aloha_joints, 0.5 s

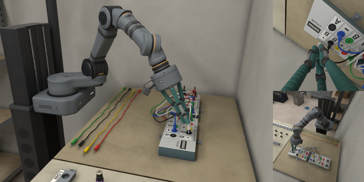R joints -28 63 25 93 8 39 -132, 656 -178 931, 50 -13 -86, -83 23 -52, 8. Torso joints 640. Base. Camera 670 -971 1340, -23 90 -36, 97 25 1
[-0.488, 1.091, 0.439, 1.619, 0.143, 0.687, -2.306, 0.06, 0.640, 0.000, 0.000, 0.000]

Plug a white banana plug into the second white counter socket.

[-0.494, 1.099, 0.452, 1.633, 0.174, 0.657, -2.321, 0.00, 0.640, 0.000, 0.000, 0.000]
